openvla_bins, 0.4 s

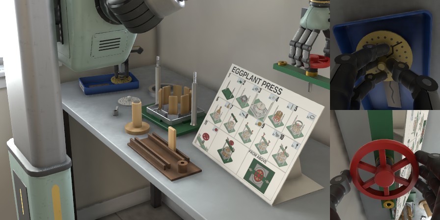R 411 -142 1391, 0 92 39, -84 21 -50, 93, tips 0 -57 145, 23 48 146, 0 54 146, -23 50 147. L -190 -153 2215, -2 81 59, 11 58 -80, 9, tips 0 10 145, 23 -3 145, 0 -17 147, -23 -2 145. Base. Camera 780, 0 -92 -39

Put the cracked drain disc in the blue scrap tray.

128 128 128 128 128 128 159 128 128 128 128 128 128 128 128 128 128 128 128 128 143 134 128 129 128 0 128 131 129 128 128 128 128 123 130 128 128 128 128 128 128
